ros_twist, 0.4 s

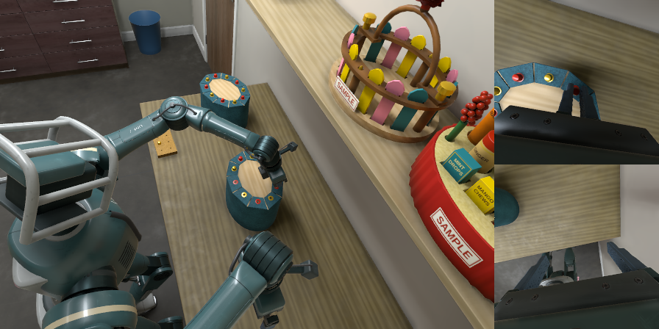R 385 -288 413, 0 0 -100, 0 -100 0, 110. L 631 88 199, 34 0 -94, 0 -100 0, 13. Base. Camera 263 -437 1080, 26 56 -79, 94 -33 7

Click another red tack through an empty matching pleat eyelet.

right_twist: {linear: {x: 0.000, y: 0.000, z: 0.000}, angular: {x: 0.00, y: 0.00, z: 0.00}}
right_gripper: {position: 0.110}
left_twist: {linear: {x: 0.000, y: 0.002, z: -0.045}, angular: {x: 0.00, y: 0.00, z: 0.00}}
left_gripper: {position: 0.000}
cmd_vel: {linear: {x: 0.000, y: 0.000}, angular: {z: 0.000}}
